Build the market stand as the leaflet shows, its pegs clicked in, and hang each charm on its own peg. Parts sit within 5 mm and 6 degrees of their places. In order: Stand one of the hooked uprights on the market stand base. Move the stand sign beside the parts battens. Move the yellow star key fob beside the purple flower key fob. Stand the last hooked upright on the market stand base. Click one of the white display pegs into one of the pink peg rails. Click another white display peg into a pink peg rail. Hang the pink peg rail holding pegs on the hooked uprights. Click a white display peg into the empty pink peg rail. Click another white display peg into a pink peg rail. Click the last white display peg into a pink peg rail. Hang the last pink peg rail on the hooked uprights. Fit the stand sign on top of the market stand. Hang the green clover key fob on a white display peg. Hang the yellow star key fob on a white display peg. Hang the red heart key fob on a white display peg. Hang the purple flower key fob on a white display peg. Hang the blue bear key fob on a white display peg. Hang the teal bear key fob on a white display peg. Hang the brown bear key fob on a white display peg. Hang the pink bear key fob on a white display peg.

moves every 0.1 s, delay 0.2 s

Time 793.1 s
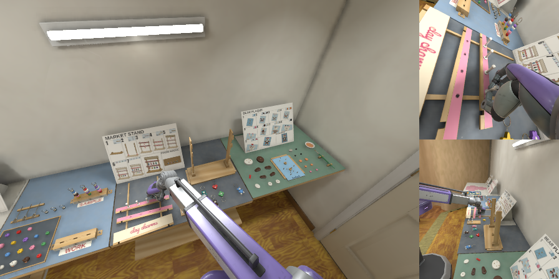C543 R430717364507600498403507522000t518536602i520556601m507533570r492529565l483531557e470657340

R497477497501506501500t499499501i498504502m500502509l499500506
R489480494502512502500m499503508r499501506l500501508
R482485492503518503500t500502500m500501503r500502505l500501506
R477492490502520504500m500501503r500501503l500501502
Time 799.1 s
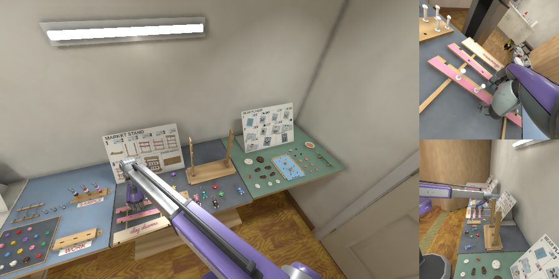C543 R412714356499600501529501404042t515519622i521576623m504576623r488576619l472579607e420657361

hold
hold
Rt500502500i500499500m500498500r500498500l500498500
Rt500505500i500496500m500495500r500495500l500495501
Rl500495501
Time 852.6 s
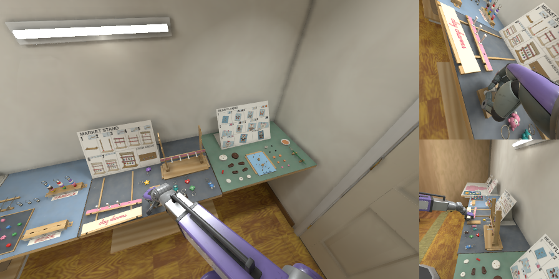C543 R423722354500600500415500553000t518537604i520555603m506536585r492531577l482532569e466664324

R501496499m500498496r500499496l502500496
R497492500m500499496r500499496l501499496
R490487500m500499496r500499496l501499496
R479485500m500499496r500499496l500499497
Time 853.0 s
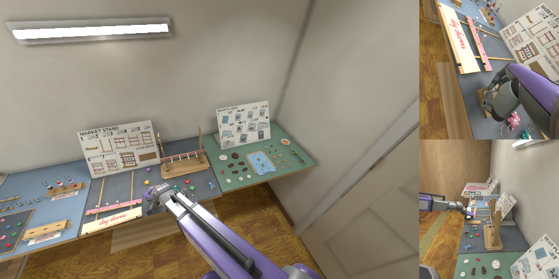C543 R423721354500600500415500553000t517538604i520554603m506533580r492530573l484531563e466663324

R466484501501499501500m500499496r500499496l500500497
R455488503m500499496r500499496
R448494504m500499496r500499496
R449502503500500500500m500500497r500500496l500501499
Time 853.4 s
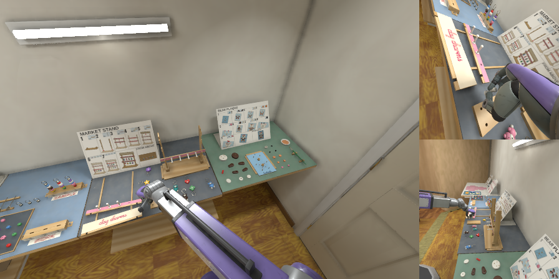C543 R413716355499600501415499553000t517538604i520554603m507532575r492529568l484530559e459659325

R455506503
R467508502500501500500t502507496m500501498
R480507501
R490504499
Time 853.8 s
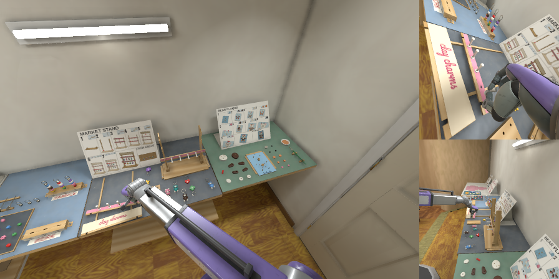C543 R394716357500600500415500552000t517538604i520554603m507532572r492528565l483531557e441659328

hold
hold
R501500499
hold
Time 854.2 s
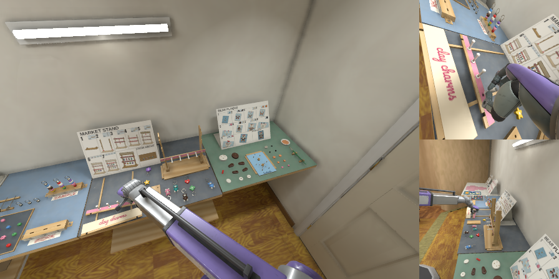C543 R390718357500600500415500553000t518538604i520554603m507533571r492529565l483531557e435661328

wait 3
R500502499497500497500
R500504499495500495500
R499505500494500494500
R500505501495500495500
R500505501
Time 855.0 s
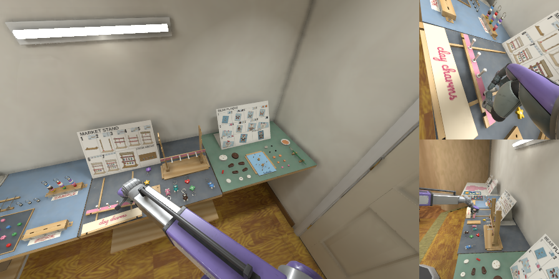C543 R390719357503600497415504553000t518538604i520554603m507533571r492529565l483531557e434661330

R500505501
R500505500
R500506500
R501508499
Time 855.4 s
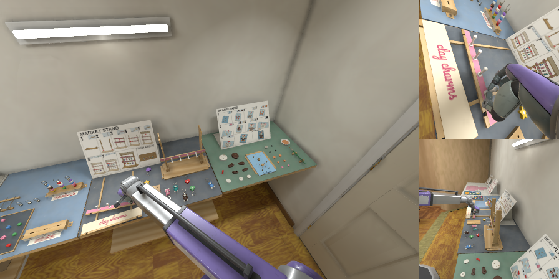C543 R390721357507599493416510553000t518539603i520554603m507533571r492529565l483531557e431661333

R501509498
R501510498
R500511498
R500510499
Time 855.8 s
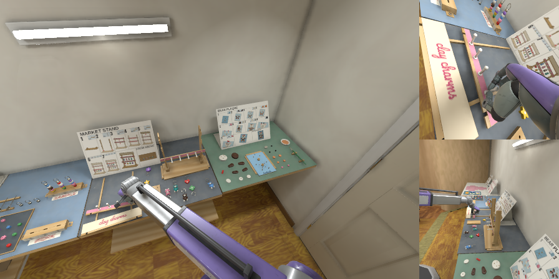C543 R390722358507599492416510553000t518539603i520554602m507533570r492529565l483531557e431663333

R500510500
hold
hold
hold
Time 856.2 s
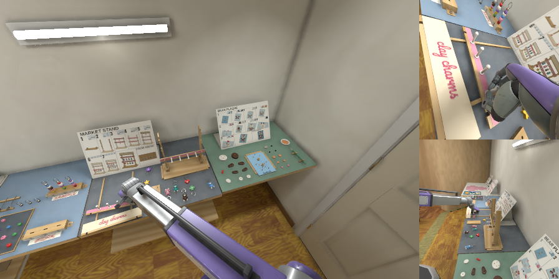C543 R389723358507599493416510553000t518538603i520553601m507533570r492529565l483531557e430664333

hold
R500507499
Rt500503499i500498500
R500506499t501500500i500499500r500499500
R501504500t500499500i500501500r500500501
R501502500r500501500
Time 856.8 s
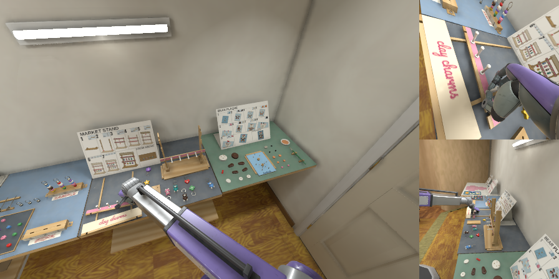C543 R389724358507599493416510553000t518538603i520553601m507533570r492528565l483531557e430664333

R501500500t500498500i500501501r500500499
R500497499i500501501r500500499
R501493499t500494502i499505502m500500501r499500500
R501488499t499491503i498511504m500501508r500500504l499501504
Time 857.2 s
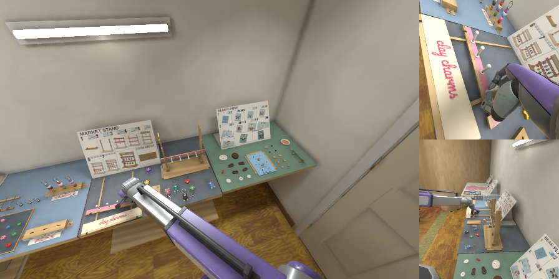C543 R390724358508599492416510553000t518536602i520555601m507533570r492529565l483531557e431664333

R501483499t500493502i498509503m500502511r499502509l499500508
R501478499t500499500i499505502m500500508l500499508
R501480498t500502499m500501506r499502507l500501508
R501484499m500501505r500501503l500501502
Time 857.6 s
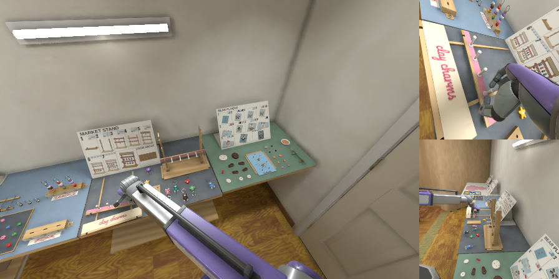C543 R390719358507599493416510553006t518528605i518564605m507534579r492529572l482531563e431661333

R500491499m500501503r500501503l500501502
Rt500501500m500501503l500501502
Rm500501502l500501504
hold
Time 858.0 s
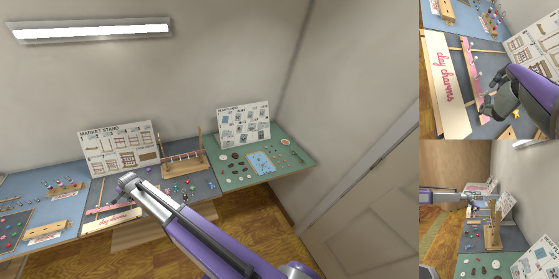C543 R390713357507599493416510553004t518530604i518565605m507534584r491531577l482532567e432655332

Rm500501501
hold
Rt500497503i499504505m499503504r500500501
Rt501488511i498516513m498511518r499503513l500501506
Rt501473516i500529514m497537533r497520534l496512524
Rt500467514i502532508m497556531r496554541l491538534
R501499499t497472506i505522501m496554517r497569525l490561522
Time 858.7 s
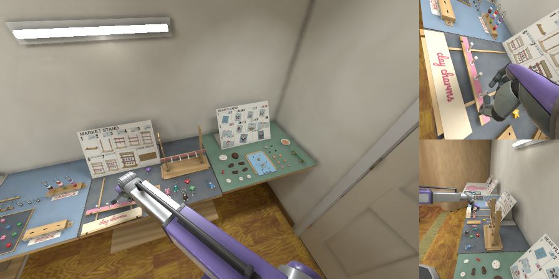C543 R390713357508599493416510553020t518524612i517575615m506542599r491533587l482533574e432655332

Rt497484501m501530504r499551507l492553505
Rm502516499r501522498l498529495
Rt499498500r500508498l501512495
Rt499503500i500499500m501499499r500502499l502499500
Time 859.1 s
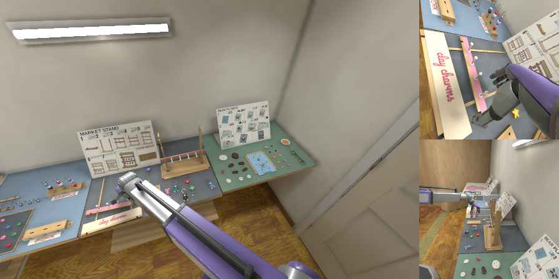C543 R390713357508599493416510553093t516492622i521603619m502598624r487598622l471589604e432655332

R500497499501502500500t499507500i500496501m500492500r500497499l501494503
R499494499502505501500t500509500i500493502m500489500r500492499l500493503
R496489498504511501500t500510500i500491502m500489500r500490499l500494502
R493485497505516501500t500511500m500489500r500490500l500494502
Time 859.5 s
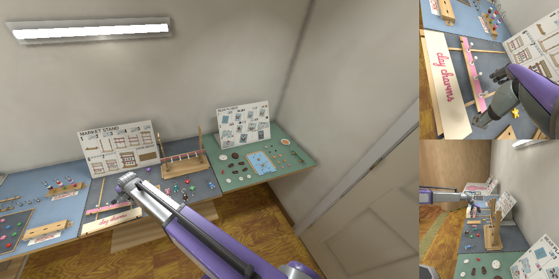C543 R390713357507599493416510553092t515494622i521602619m504600623r488603620l472595602e431655332

R486484494505522500500t500511500i500495501m500489500r500490500l500495502
R479487492504525500500t500510500i500494501m500489500r500489500
R473495490503529500500t500507500i500491501m500493500r500489500l500495502
R471502489503530501500t500506500i500489501m500495500r500490500l501493502
